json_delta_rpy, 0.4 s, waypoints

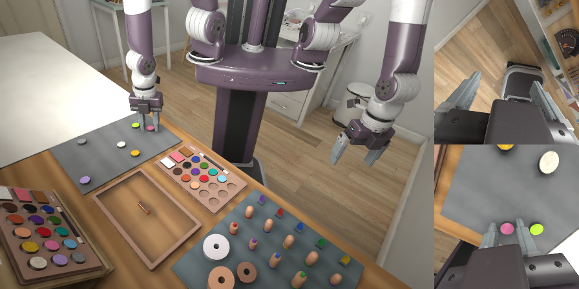R 240 -365 766, -1 0 -100, -1 -100 0, 35. L 429 237 825, 0 0 -100, 0 -100 0, 94. Base. Camera 901 -189 1265, -76 7 -65, 2 100 8

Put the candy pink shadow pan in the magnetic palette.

{"right": {"position": {"x": 0.3, "y": 0.1, "z": -0.4}, "grip": 0.03}, "left": {"position": {"x": 0.3, "y": -0.2, "z": -0.1}}}
